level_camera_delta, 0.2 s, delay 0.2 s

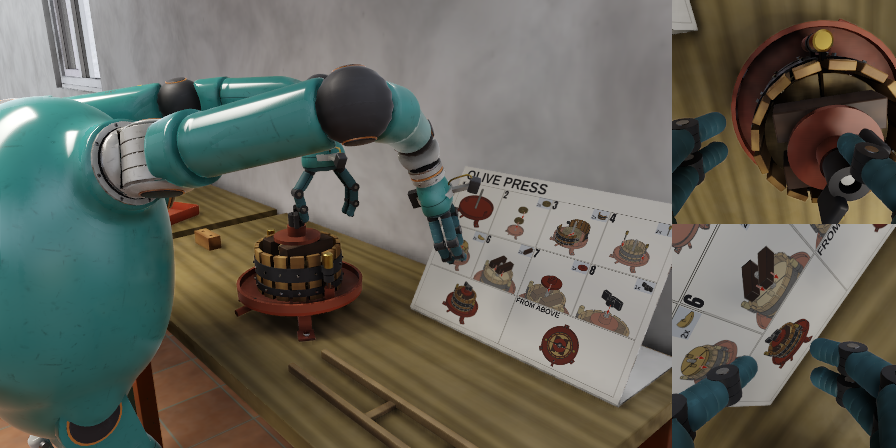R 210 364 1003, 38 91 15, -27 26 -93, 37, tips 0 -28 145, 12 26 147, -12 27 147. L -31 322 1120, 1 100 1, -91 1 -42, 79, tips 0 47 146, 12 -49 147, -12 -49 147. Base. Camera 1338, -1 30 95, 100 3 0

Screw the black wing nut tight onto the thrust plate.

R500500500500500500501t500501500i500499500 L497500498500500500505t500504500i500499500m500500500
